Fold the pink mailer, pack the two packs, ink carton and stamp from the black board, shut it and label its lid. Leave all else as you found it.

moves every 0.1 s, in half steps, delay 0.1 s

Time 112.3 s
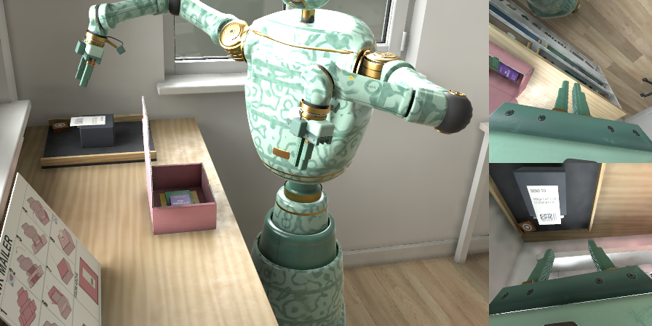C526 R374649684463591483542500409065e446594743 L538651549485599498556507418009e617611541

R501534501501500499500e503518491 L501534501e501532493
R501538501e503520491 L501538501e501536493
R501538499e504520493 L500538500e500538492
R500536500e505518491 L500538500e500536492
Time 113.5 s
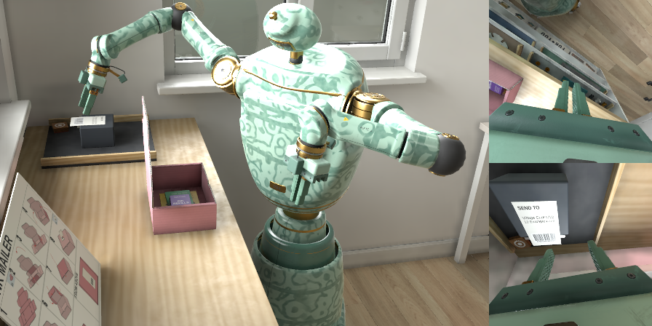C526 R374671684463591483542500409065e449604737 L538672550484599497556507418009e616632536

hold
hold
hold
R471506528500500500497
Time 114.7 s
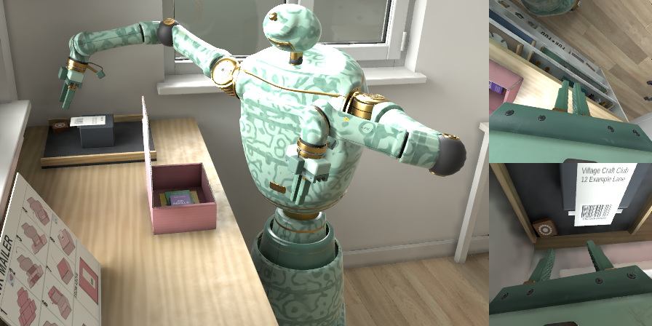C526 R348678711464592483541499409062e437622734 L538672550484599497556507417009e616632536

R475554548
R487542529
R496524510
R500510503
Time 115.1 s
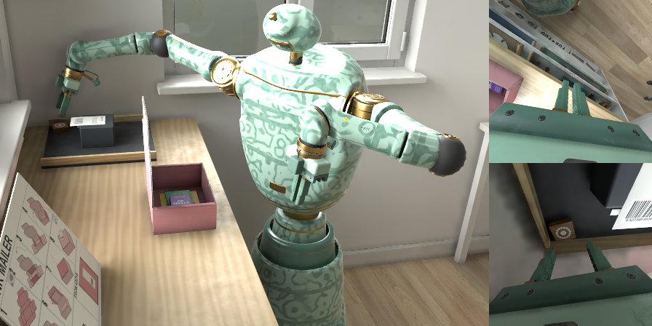C526 R343688719463591483541500409059e435628733 L538672550484599497556507418009e616632536

hold
hold
hold
R487528499500510500505
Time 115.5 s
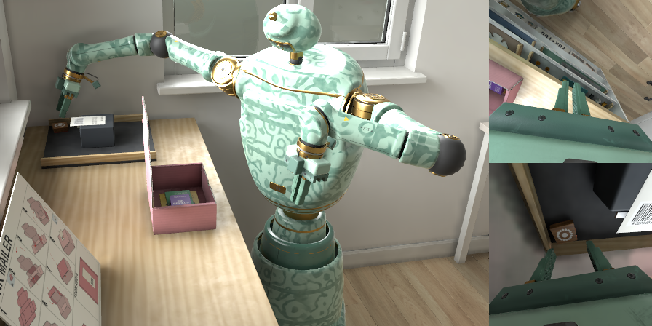C526 R343689719463591484540500409059e435628733 L538672550484599497556507418009e616632536

R476554499500518500500
R482550499
R492532500500504500500
R499524501
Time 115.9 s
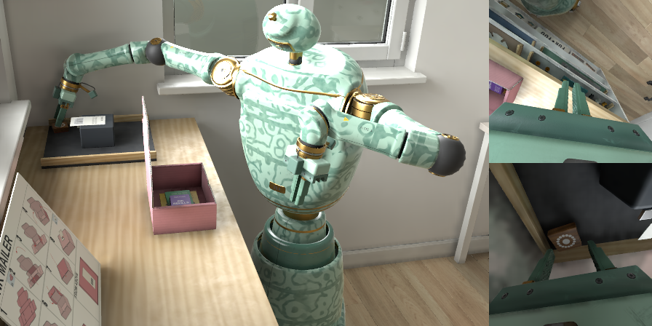C526 R339698719462591486533500406064e431634729 L538672550484599497556507417009e616632536

R500522500
R503518494
R503512491500500500497
R504508493
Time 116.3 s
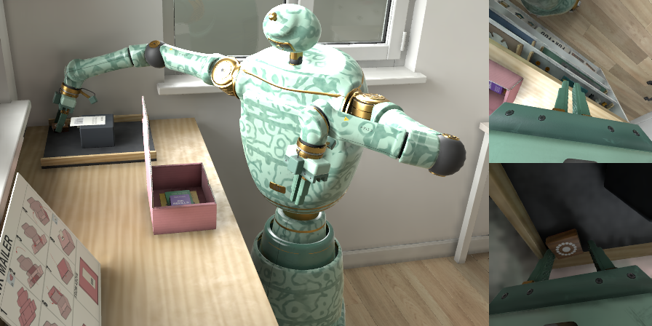C526 R339702718462591487533500405061e431635728 L538672550484599497556507417009e616632536

R501508496
R500506497500500500500
hold
hold
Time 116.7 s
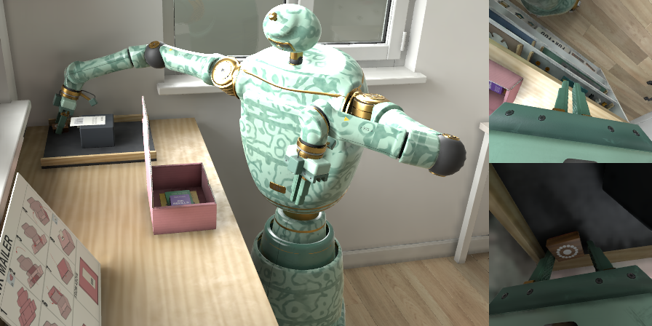C526 R339704718462591487533500405061e430636728 L538672550484599497556507418009e616632536

R501498501500500500479
hold
hold
hold
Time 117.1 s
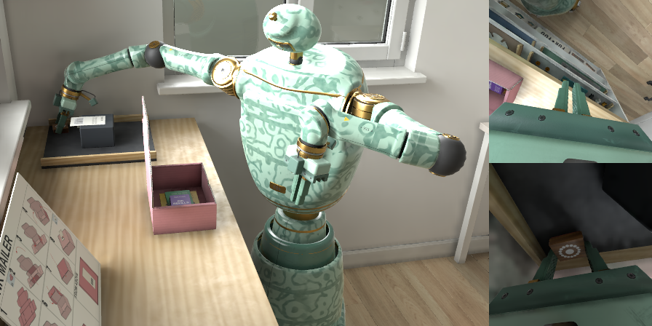C526 R339703718462591487533500405051e431636728 L538672550484599497556507418009e616632536

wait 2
R500496500
R501484499
R503468497
R507440493
R508422491
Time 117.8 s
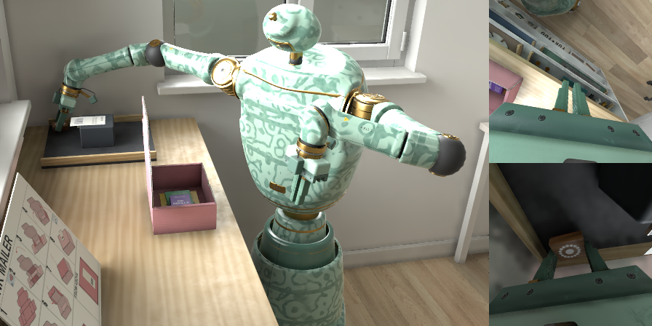C526 R340699717462591487533500405051e432632730 L538672550484599497556507418009e616632536

R508446494
hold
hold
hold
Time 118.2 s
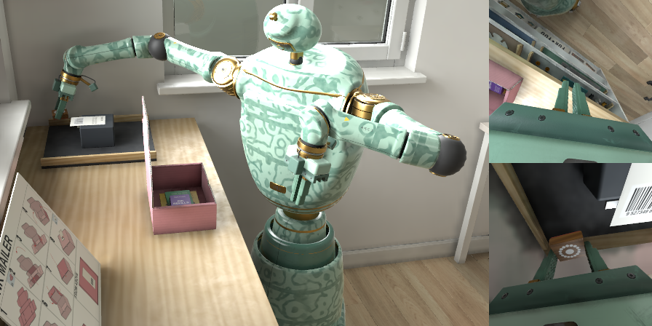C526 R341689716462591487533500405051e433629731 L538672550484599497556507418009e616632536

R514458491
R532422478500498500500
R551430460500484500500
R562456445500470500500
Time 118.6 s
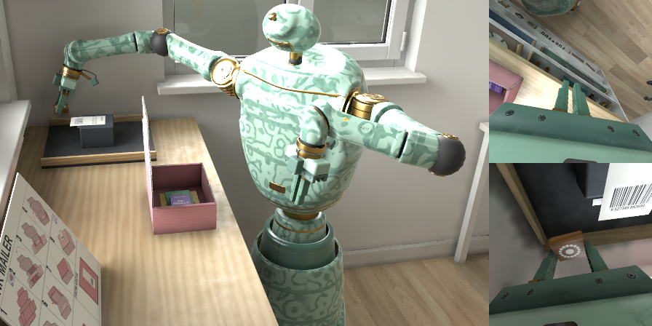C526 R345679712461591486535501406051e438621735 L538672550484599497556507418009e616632536

R568474435499464499500
R572484428499462499500
R568490421500462497500
R562494416500462497500
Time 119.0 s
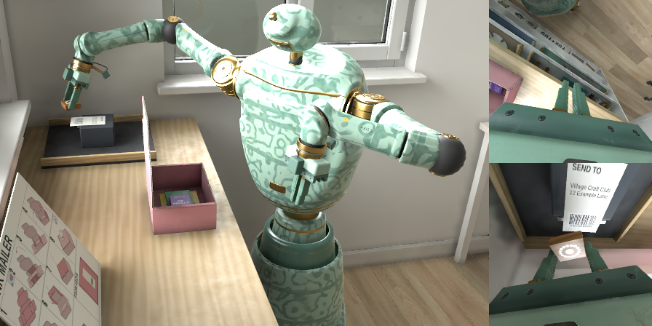C526 R360674698466591477558501419051e445615739 L538672550484599497556507418009e616632536

R556496410499462499500
R552498406499464499500e488516495
R550500405499464499500
R550500405499462499500
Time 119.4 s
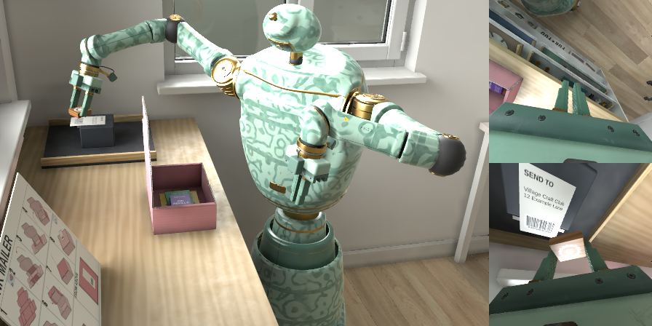C526 R372674677474592469578501438051e442618738 L538672550484599497556507418009e616632536

R551500408499462499500
R551500410500464500500
R549498409500464500500
R551498408499464499500
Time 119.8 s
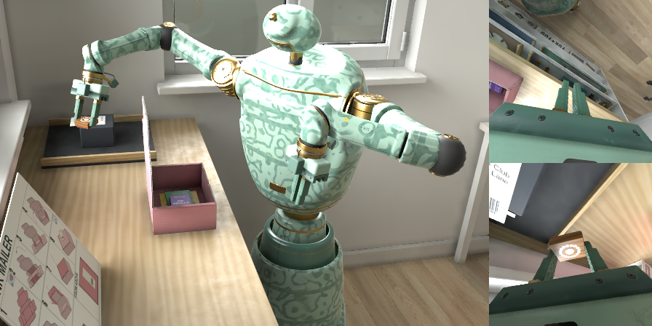C526 R383674657484592463593501462051e435625732 L538672550484599497556507418009e616632536

R549500409497464500500
R545500416499466501500
R528498449500480500500
R511498483
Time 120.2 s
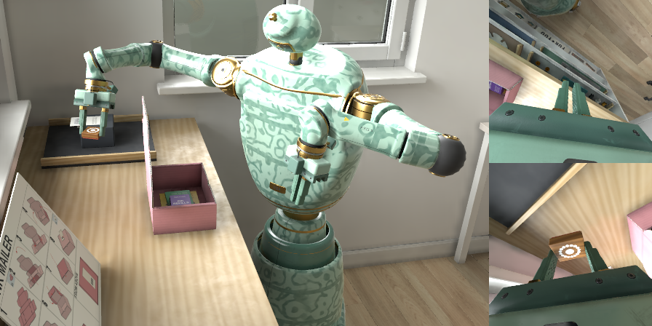C526 R393674638494591460599500487051e427639723 L538672550484599497556507418009e616632536

hold
hold
hold
B500504493
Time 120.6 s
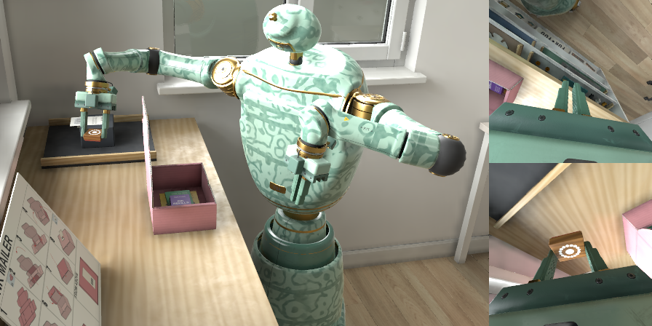C526 R393674637495592460599500488051e427640722 L538672550484599497556507417009e616632536

B501510481
B501517467
B502523455
B503528444
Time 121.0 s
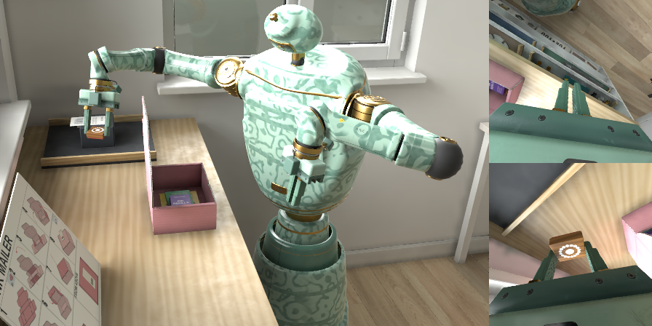C526 R396674646492592461598500480051e438640730 L533672548484599498550507414009e609632526

R500498500 B503533436
B504536430
B505537428
B504537428
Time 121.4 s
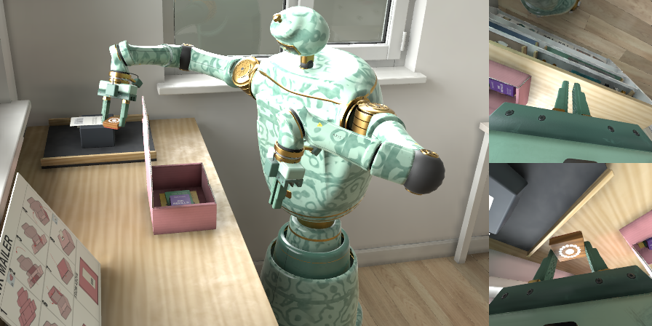C526 R406673668484591463592500461051e465640742 L521672544484599502531507405009e590632507

B504535431
B504532437
B503528445
B502522457
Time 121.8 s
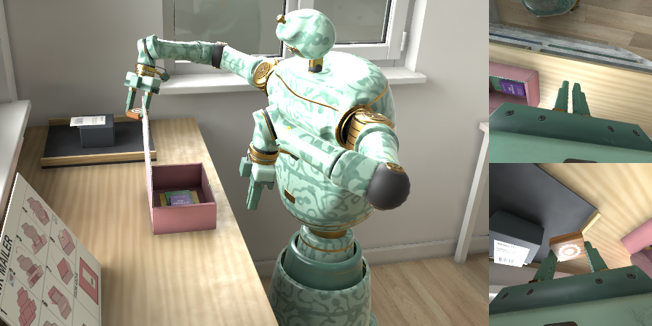C526 R418673686477591467583500445051e486640747 L509672543484599505514507401009e573632496

B501516469
B500509482
hold
hold
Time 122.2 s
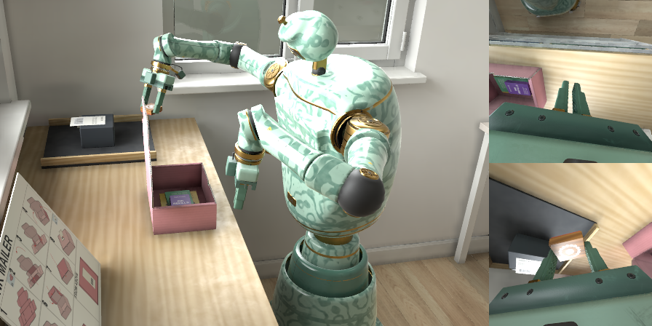C526 R426673695474592469577500436051e500640749 L502672544485599506503507400009e561632490

hold
hold
R516500477500484500500 L486496495500512508500
R530502457500470500500 L470494491502526515500
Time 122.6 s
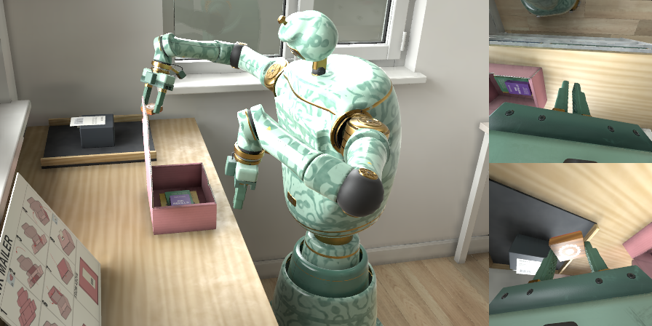C526 R427674694475592469578500438051e500640749 L501672544484599506502507400009e561632490

R532502448500466500500 L466494490501530517500
R533502446499464499500 L466492490499530518500
R535504448499464499500 L467490491501530520500
R534504449500464500500 L467492491502530518503
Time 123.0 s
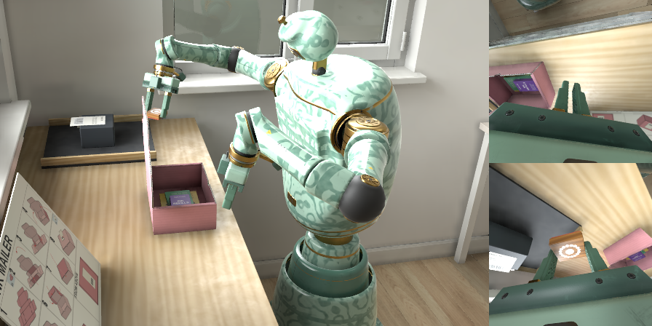C526 R434674682484592463592500461051e496645746 L494671541473596512478506403009e563636490

R534502449500464500500 L467492491502530518503
R534502449499464499500 L466492493502530518496
R534502449497464500500 L466492493501530520500
R535504451499464501500 L469492493501530520500
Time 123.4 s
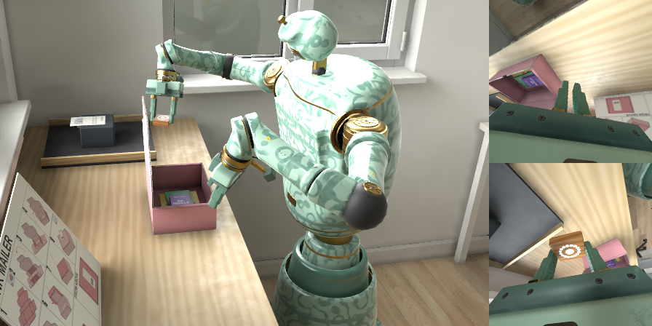C526 R441675671495591460599500488051e490651741 L486669540464591521455503411006e564640489

R532502451500466500500 L469492493502530518500
R529502448500466500500 L467492491502530518500
R529502440499472499500 L467492491501530520500
R532502431499480499500 L469490493501530520503
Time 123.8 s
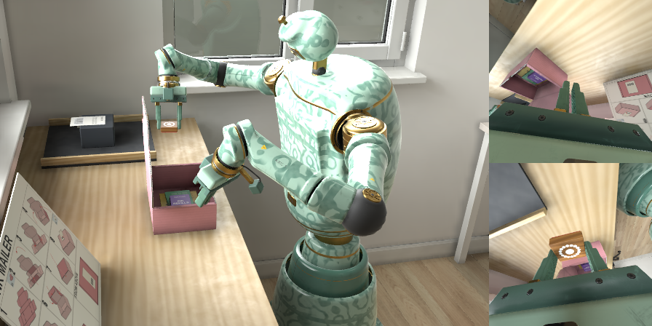C526 R448676659505591460599500514051e482656734 L478667538458585531436496424006e563644490

R531500417500488500500 L469490493502530518503
R526500407 L469492493502530518500
R523500402e453524421 L469492493501530520500
R523500402 L470490494501530520491
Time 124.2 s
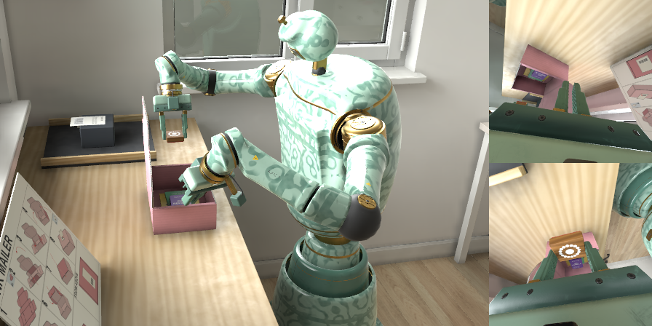C526 R454677640509592461598500522051e472660719 L471665536455579542421486441009e560647491

R523500402 L471490493501530520500
R523500402 L471492493502530518500
R522502400 L470490494501530517500
R519512406e483518413 L470492494499530518500
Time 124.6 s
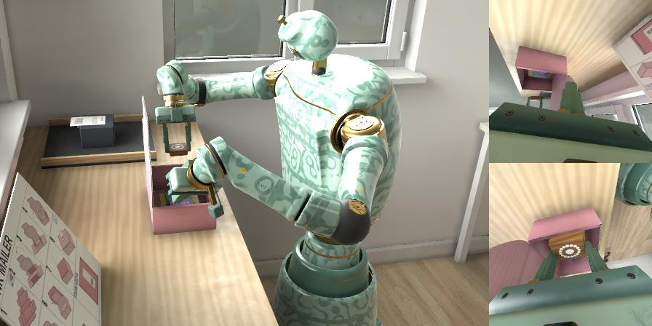C526 R459677618509592461598500522051e464661699 L464664534455572554412475460000e555651493

R509544435 L471490493501530520500
R497576465 L473492494502528518500
R491580486 L483494498500516511500
R491570497 L496498502500504503500
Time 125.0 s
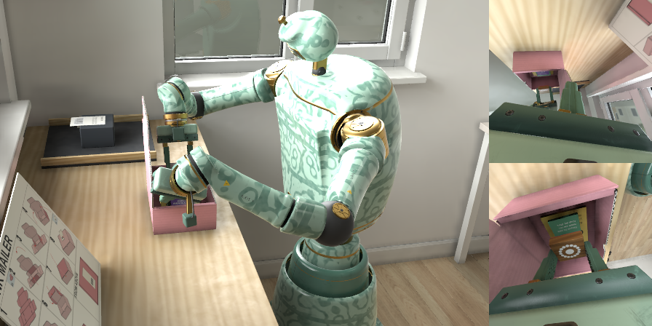C526 R460689605509592461598499522051e466671691 L458662533459566563409463480000e548653496

R496554502
R500542503499500501511e520534502 L503498500
R500524503
hold
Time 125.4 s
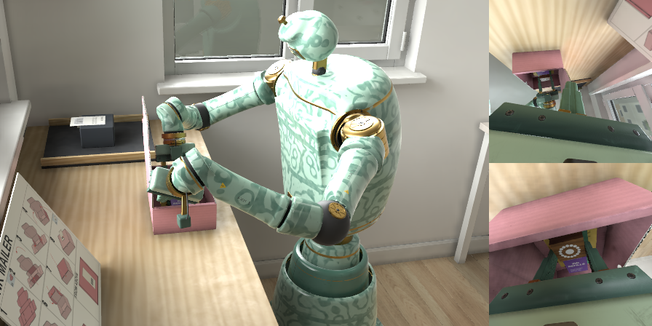C526 R459699605509591460598500522062e470678691 L458662533459565564409463480000e548653496

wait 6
L500498500
hold
hold
hold
R500456500
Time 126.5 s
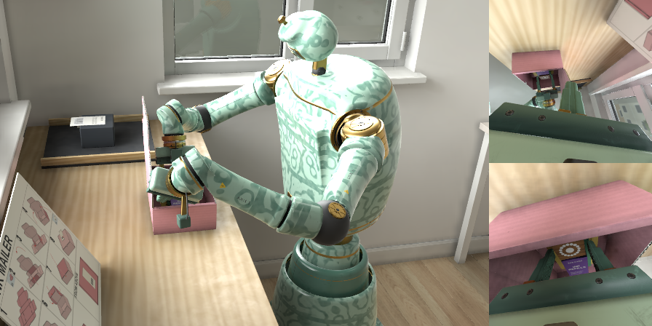C526 R459700605509591460598500522062e470679691 L458662533459565563409463480000e548653496

R501410501
R499396510
R498402523499500499495e475436512 L501498501
R494408538491500497500e488452533
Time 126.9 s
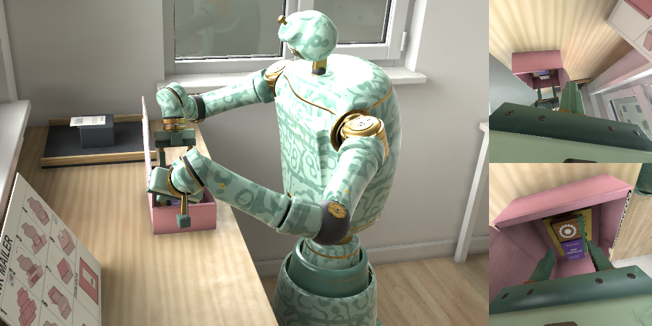C526 R459682606508591460598501522060e463664692 L458662533459565564409463480000e548653496

R492414553486500495496e499462554
R492418564483500495500e506466563
R488422568484500496497e512470566 L496500502
R480426563483498495500e515474557 L471508511500500497500
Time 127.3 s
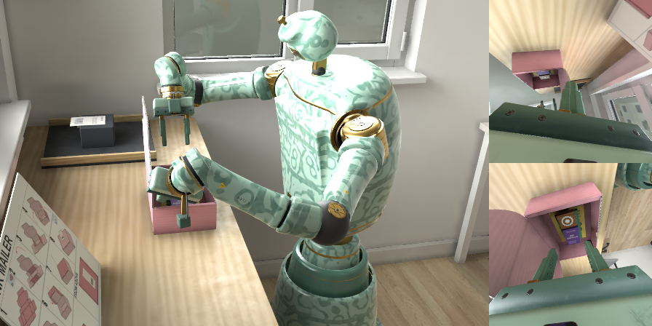C526 R457663618510586450598500521050e464656706 L458662533459565564409463480000e547653496

R469426556480498495500e514478546 L446516523501500496500
R452430543474500492500e511492529 L442518528501500496500
R439438525467500491500 L453512524500500497500
R428462501469500493500 L470506518
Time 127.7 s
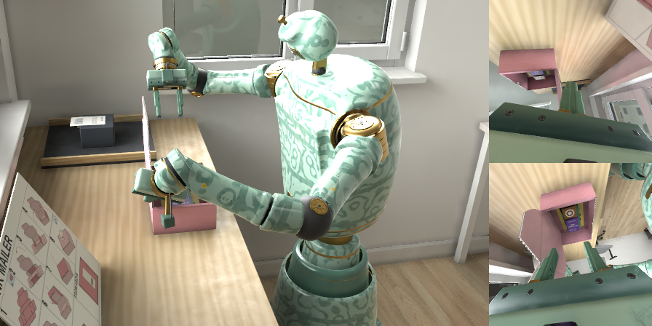C526 R448647629514575435598500522050e467654712 L447665538461566564408466480000e536653502

R426486480473500494500 L485502516500498500500
R445504468481500496500 L495500509
R471514470490502499500
R489512482
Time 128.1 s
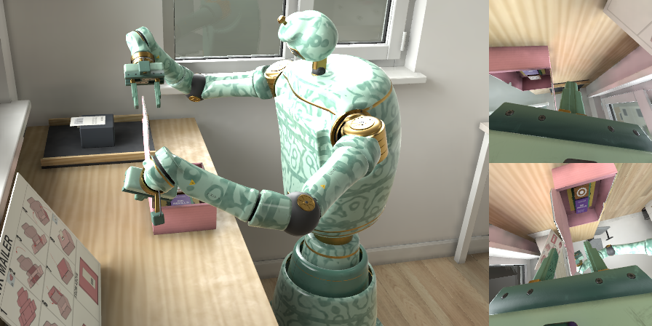C526 R435645625518562424597500522050e465658705 L444665540461566564408466480000e534653504

hold
L500498500
hold
R503504494500500500486
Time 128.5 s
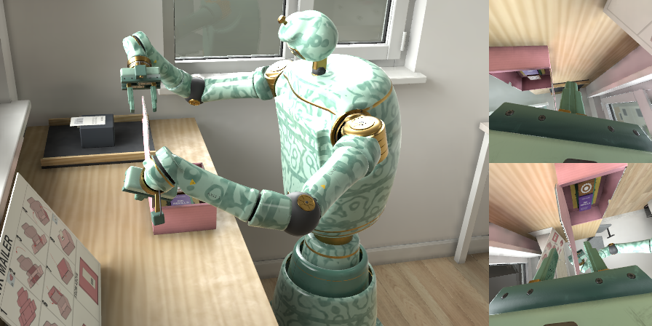C526 R434646624517561423598500521050e465659704 L444665540461566564408466480000e534653504

R509524464
R513546433500500500470
R516550430e501542452
R514540447
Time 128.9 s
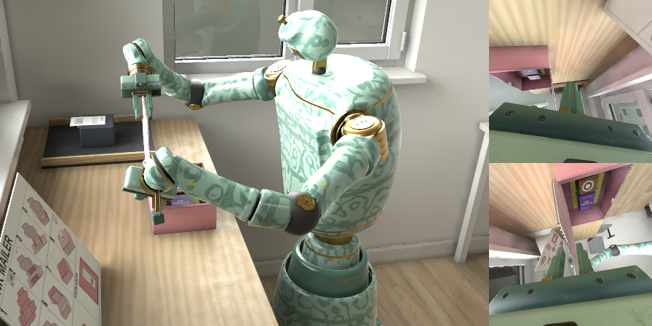C526 R436653614517562423598500522020e465665697 L444665540461566564408466480000e534653504

R509520473
R505504491
hold
R500500500500500500480
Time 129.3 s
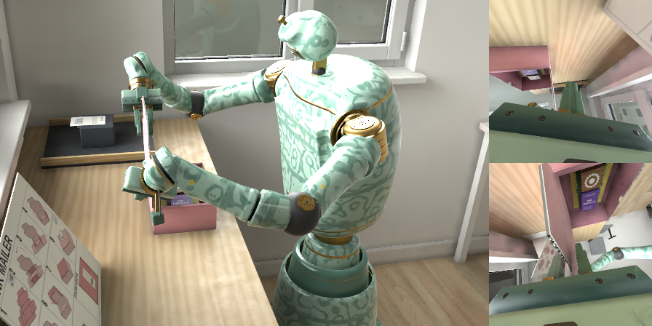C526 R437657609517561423598500522020e465667694 L444665540461566564408466480000e534653504

hold
hold
hold
L500500506
L498500534
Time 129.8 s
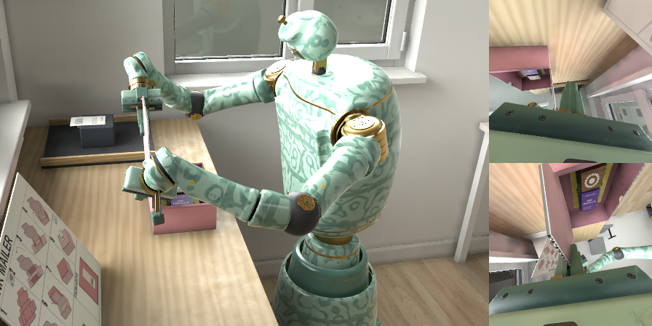C526 R437657609517561423598500522003e465667694 L444665540461566564408466480000e534653504

L499500559
L517500546
L539498523
L547498514
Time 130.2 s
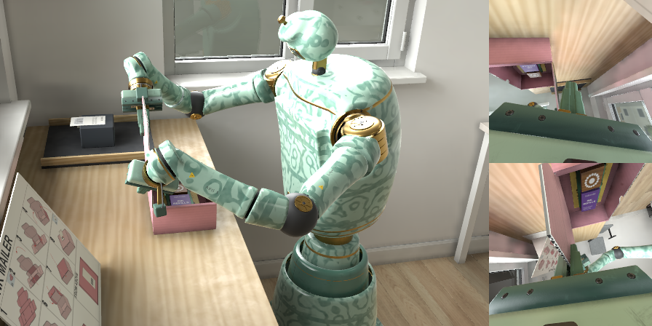C526 R437657609517561423598500521003e465667694 L446666549461567564408466480000e536655503

L540496518501500499528
L525494523503502494500
L509494525507502490540
L494494527512504484530
